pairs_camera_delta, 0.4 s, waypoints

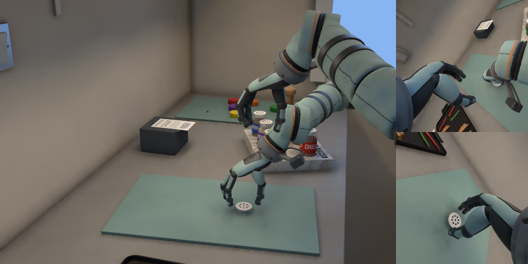R 102 150 1025, -1 94 35, -100 -2 3, 47, tips 12 10 105, 20 69 106, 5 69 105. L 123 -16 884, 0 93 36, 85 19 -49, 47, tips 13 -10 104, 20 -69 105, 6 -69 106. Base. Camera 530, -1 -94 -35

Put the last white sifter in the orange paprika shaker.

R: position x=+0 y=+11 z=+4 grip=-1 thumb thumb_x=+0 thumb_y=+0 thumb_z=+0 index index_x=+0 index_y=+0 index_z=+0 middle middle_x=+0 middle_y=+0 middle_z=+0 | L: position x=+0 y=+0 z=+0 grip=+1 thumb thumb_x=+0 thumb_y=+0 thumb_z=+0 index index_x=+0 index_y=+0 index_z=+0 middle middle_x=+0 middle_y=+0 middle_z=+0 | base forward=+0 left=+0 turn_left=+0.0
